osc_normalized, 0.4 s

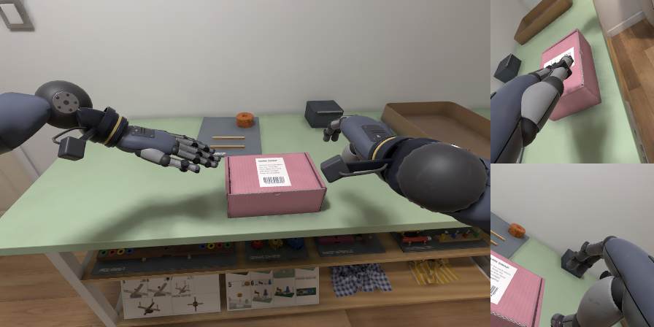R 519 -199 1002, 56 4 -83, 83 -1 56, 60, tips 15 9 124, 23 84 125, 6 85 125, -10 40 66, -21 40 59. L 525 129 940, 4 -13 -99, -26 96 -14, 27, tips 56 -104 74, 27 -140 101, 4 -151 106, -18 -145 97, -40 -123 85. Base. Head -3 36. Camera 137 -4 1268, 80 -4 -59, -5 -100 0

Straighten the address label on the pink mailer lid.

done
